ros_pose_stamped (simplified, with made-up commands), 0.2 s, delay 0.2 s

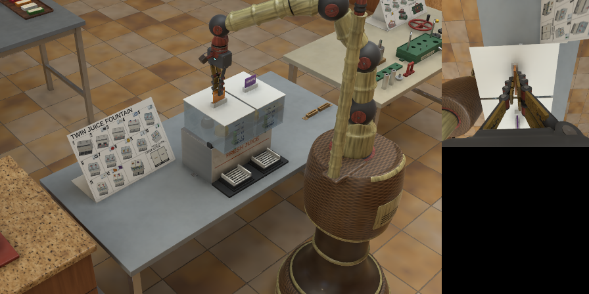R 477 325 406, 0 1 -100, 100 1 0, 4. Base. Camera -982 1626 1616, 59 -53 -61, -66 -75 1
pose: {position: {x: 0.4768, y: 0.3247, z: 0.4064}, orientation: {x: -0.704, y: -0.710, z: -0.002, w: 0.005}}
gripper: {position: 0.0040}
base: {forward: 0.0000, left: 0.0000, turn_left: 0.000}

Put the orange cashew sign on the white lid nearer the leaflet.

pose: {position: {x: 0.4770, y: 0.3241, z: 0.3974}, orientation: {x: -0.704, y: -0.710, z: -0.002, w: 0.004}}
gripper: {position: 0.0000}
base: {forward: 0.0000, left: -0.0001, turn_left: 0.000}
